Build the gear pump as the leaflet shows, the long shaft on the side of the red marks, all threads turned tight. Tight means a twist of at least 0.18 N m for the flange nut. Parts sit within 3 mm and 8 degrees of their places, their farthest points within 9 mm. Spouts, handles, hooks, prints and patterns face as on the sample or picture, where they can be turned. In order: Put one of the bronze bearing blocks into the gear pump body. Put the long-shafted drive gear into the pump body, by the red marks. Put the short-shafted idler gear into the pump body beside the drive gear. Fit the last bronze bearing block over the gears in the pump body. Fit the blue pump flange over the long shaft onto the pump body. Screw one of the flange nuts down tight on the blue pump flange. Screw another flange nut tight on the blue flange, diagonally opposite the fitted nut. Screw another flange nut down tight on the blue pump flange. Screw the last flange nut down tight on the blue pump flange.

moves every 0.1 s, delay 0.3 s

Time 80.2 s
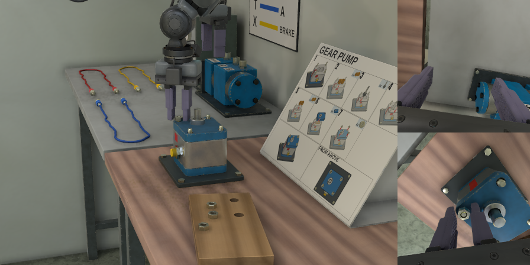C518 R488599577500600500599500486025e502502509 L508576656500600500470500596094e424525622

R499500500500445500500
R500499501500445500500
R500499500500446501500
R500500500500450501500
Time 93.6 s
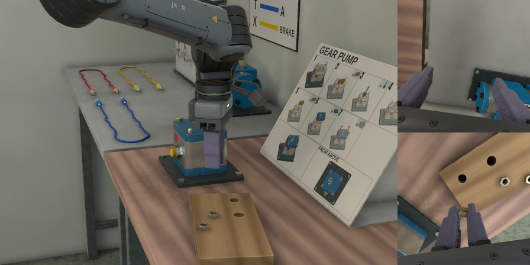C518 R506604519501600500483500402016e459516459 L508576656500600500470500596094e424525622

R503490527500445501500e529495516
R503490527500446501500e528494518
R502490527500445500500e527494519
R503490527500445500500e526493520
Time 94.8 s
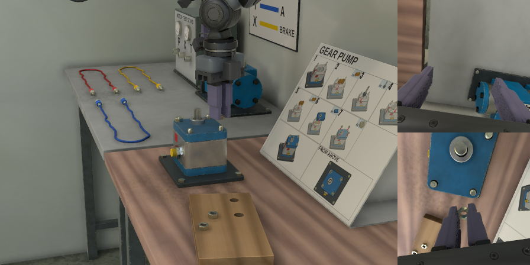C518 R510591555500600500569500572016e504500483 L508576656500600500470500596094e424525622

R501514503500493500500e507489516
R500509500e502496507
hold
R500500500500500500500
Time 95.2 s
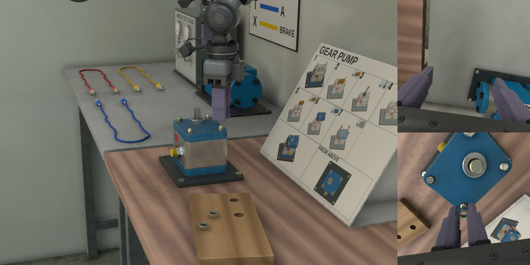C518 R511595561500600500534500594016e515487497 L508576656500600500470500596094e424525622

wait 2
R500502499
R500505499
R499505500
R499504500e501499504
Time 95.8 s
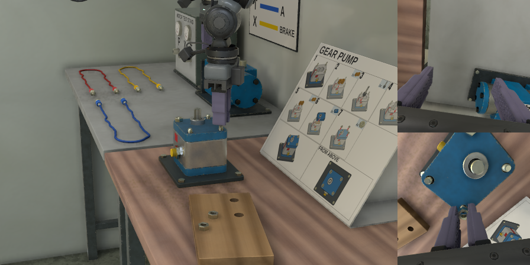C518 R511596561500600500533500594016e515486499 L508576656500600500470500596094e424525622

R500502500
hold
hold
R500501500500523500500e500500501
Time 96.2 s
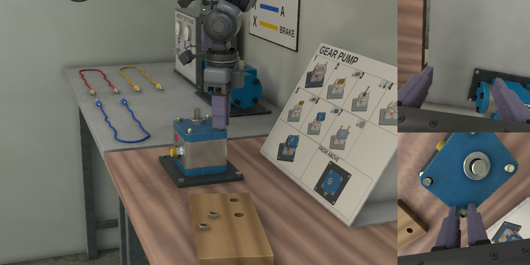C518 R511598561500600500533500594016e515486499 L508576656500600500470500596094e424525622

R500501500500546500500
R500501500500554500500
R500501500500555500500
R500501500500556500500
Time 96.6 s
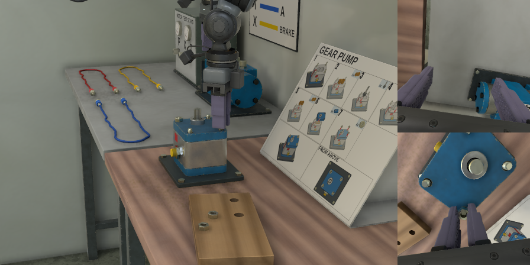C518 R511598561500600500546500589016e515486500 L508576656500600500470500596094e424525622

R500501500500556500500
R500501500500555500500
R500501500500555500500
R500501500500555500500
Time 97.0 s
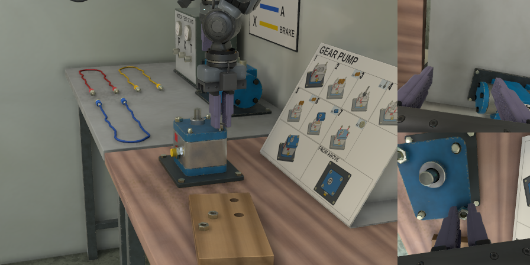C518 R511598561500600500597500526016e511492496 L508576656500600500470500596094e424525622

R500501500500555500500
R500501500500555500500
R500501500500555500500
R500501500500555500500
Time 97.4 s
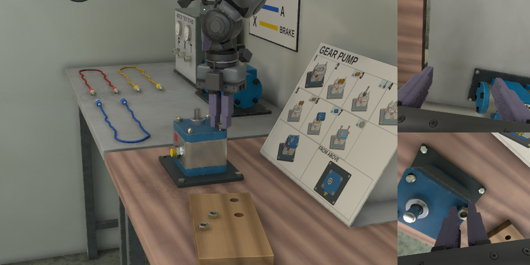C518 R511598561500600500584500446016e506499493 L508576656500600500470500596094e424525622

R500501500500555500500
R500501500500555500500
R500501500500555500500
R500501500500555500500
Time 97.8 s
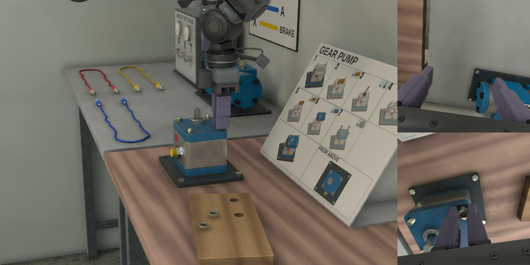C518 R511598561500600500516500401016e500505491 L508576656500600500470500596094e424525622

R500501500500555500500
R500501500500555500500e477515502
R500501501500555500500e472517504
R500501500500555500500
